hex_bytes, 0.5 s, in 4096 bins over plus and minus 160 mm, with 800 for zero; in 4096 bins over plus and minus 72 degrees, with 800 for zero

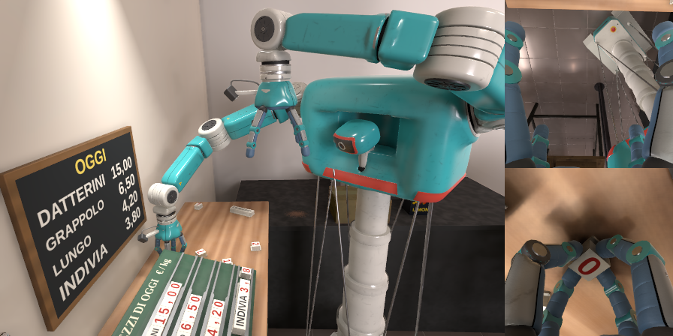R -283 556 817, 0 100 0, -7 0 100, 21, tips 0 -17 123, 18 0 123, 0 18 123, -18 0 122. L 44 142 582, 0 100 0, -68 0 73, 126, tips 0 73 123, 73 0 123, 0 -73 123, -73 0 123. Base. Camera 573, -1 31 95, 100 4 0

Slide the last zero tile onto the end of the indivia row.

6327CD63A7F781B810F2B800800800800800800800800800800800800800800800800800800000800800800800800800800800800800800800800800800
